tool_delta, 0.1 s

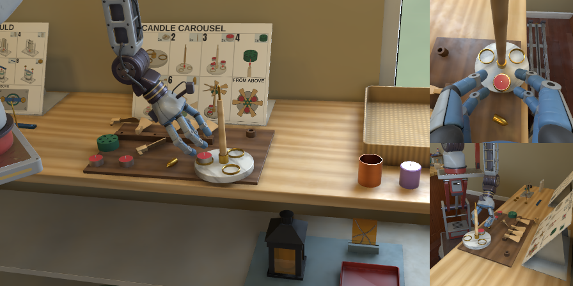R -82 646 1282, 59 81 -9, -15 0 -99, 47, tips 18 -31 147, 18 31 147, -18 31 146, -18 -31 146. Base. Camera 731, -3 45 89, 100 7 0

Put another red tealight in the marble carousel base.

R478498466511500486506t500497500i500503500m500502501r500498501 B500500500
